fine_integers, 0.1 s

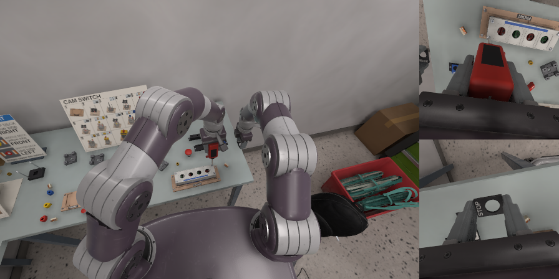R 521 -240 88, 1 0 -100, -99 -11 -1, 41. L 426 -73 221, 0 0 -100, -11 99 0, 46. Base. Camera 15 -11 890, 56 -7 -82, -12 -99 0
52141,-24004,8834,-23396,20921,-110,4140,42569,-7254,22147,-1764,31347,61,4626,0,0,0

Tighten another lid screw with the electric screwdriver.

52160,-23997,8786,-23403,20927,-110,3135,42614,-7256,22749,-2721,31291,79,3617,2,-17,0
